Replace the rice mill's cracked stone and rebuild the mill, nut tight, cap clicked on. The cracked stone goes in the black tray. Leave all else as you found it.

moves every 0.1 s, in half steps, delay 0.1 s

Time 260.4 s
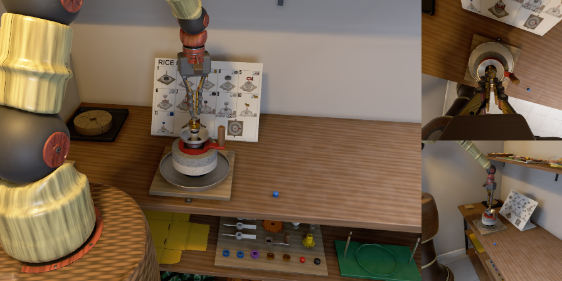C533 R490645524500600500598500521014e460509448

R500496497500500500534
hold
R497496497
hold
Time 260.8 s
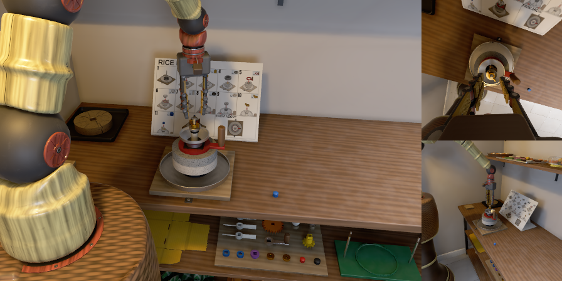C533 R490645524500600500598500521048e460509448

hold
hold
R499500499500492500500
R499504499500484500500
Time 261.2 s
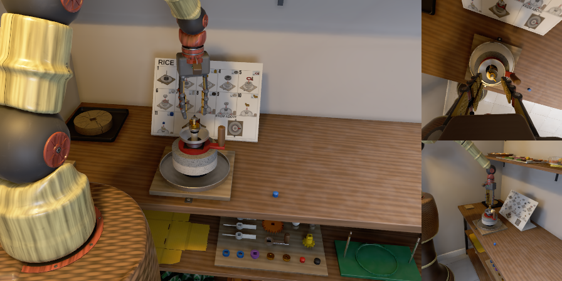C533 R490645524500600500597500523048e460509448

R498508496500474500500
R498510496500468500500
R497512497500466500500
R497512497503468500500
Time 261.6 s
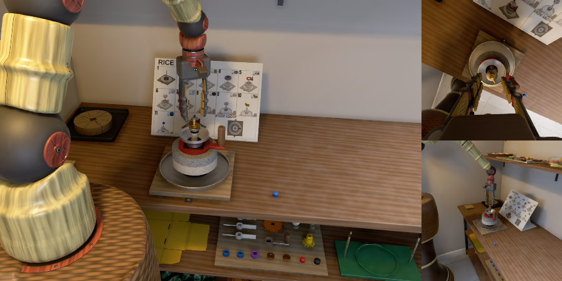C533 R490648524500600499590500544048e460511449

R497516497503476500500
R498520496500484500500
R499524499
R499524499
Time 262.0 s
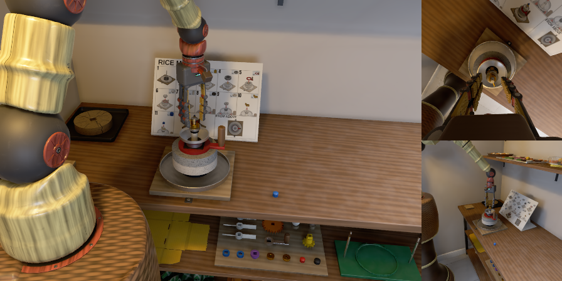C533 R490653524500600500584500555048e461514451

R499516499
hold
hold
R497494494501500499460
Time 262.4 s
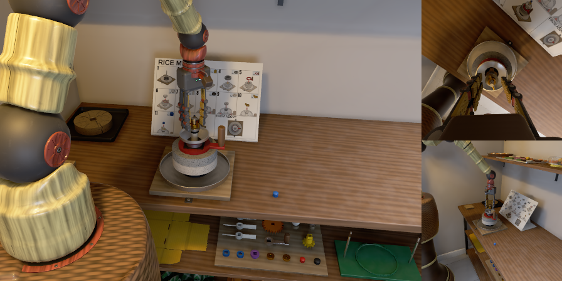C533 R490655524500600500584500555048e461515452

R498496496500500500460
R497496497500500500460
hold
R499496499500500500460
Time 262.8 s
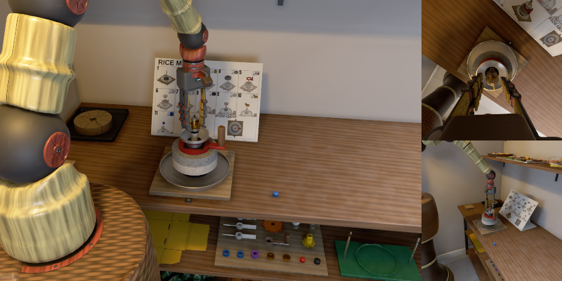C533 R490655524500600500584500555041e461515452

R499496499500500500462
hold
R497496497
hold
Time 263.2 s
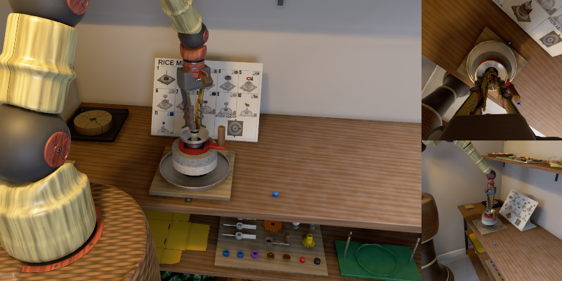C533 R490655524500600500584500555018e461515452

hold
hold
hold
R496496496500538500500
R496496496500576500500
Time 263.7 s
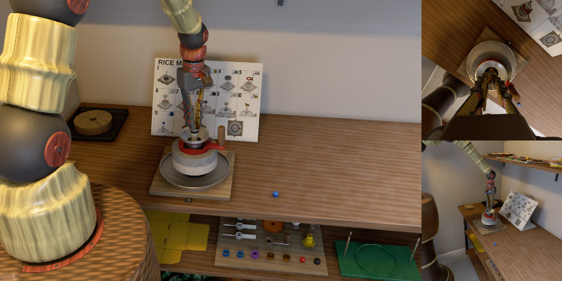C533 R490655524500600500584500555018e461515452

R496496496500594500500
R496496496500598500500
R496496496500598500500
R496496496500598500500
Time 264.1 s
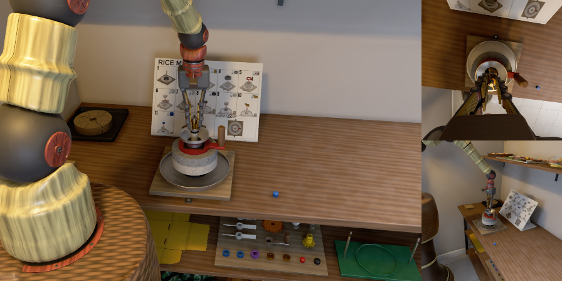C533 R490655524500600500599500488018e461515452

R496496496500596500500
R496496496500596500500
R497496497500598500500
R497496497499596499500
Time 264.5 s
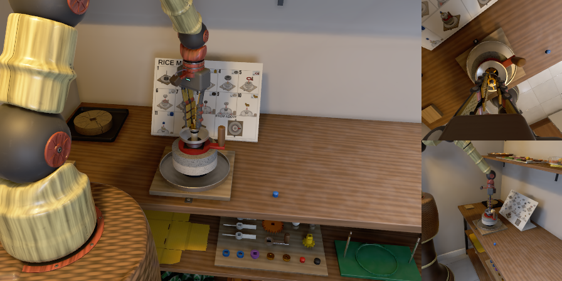C533 R490655524500600500569500427018e461515452

R497496497499580499500
R497496497500562500500
R497496497500554500500
R497496497500552500500
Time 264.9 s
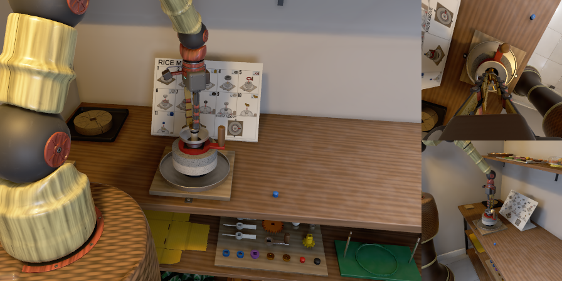C533 R490655524500600500526500403018e461515452

R497496497500552500500
R498496496500554500500
R498496496500554500500
R498496496500552500500
